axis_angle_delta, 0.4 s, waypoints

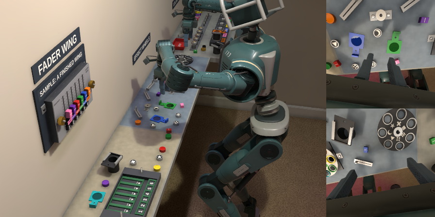R 369 -337 1018, 0 1 -100, -2 -100 -1, 110. L 383 152 974, -1 -2 -100, -31 -95 2, 32. Base. Camera 6 1742 1885, 20 -83 -53, -97 -23 0

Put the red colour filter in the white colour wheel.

right position: 0.0 0.0 0.0; rotation: -0.99 0.10 -0.07 0.1
left position: -3.1 14.7 0.0; rotation: 0.08 0.00 1.00 9.0
base: 0.0 0.0 0.0
